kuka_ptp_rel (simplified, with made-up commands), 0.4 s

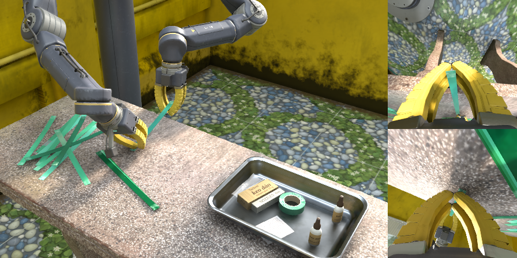R joints 55 3 -47 35 109 -108 -96, 659 -19 17, -32 48 -82, -55 -79 -26, 0. L joints 35 33 -69 112 68 -101 65, 455 110 -26, 17 -12 -98, 57 82 0, 0. Camera 1725 -138 749, -81 21 -54, 26 97 -1

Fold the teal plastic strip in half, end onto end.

R: GRIP(0.3)
L: PTP_REL {A1 2.09, A2 0.32, A3 0.11, A4 2.45, A5 3.52, A6 -3.36, A7 2.89}
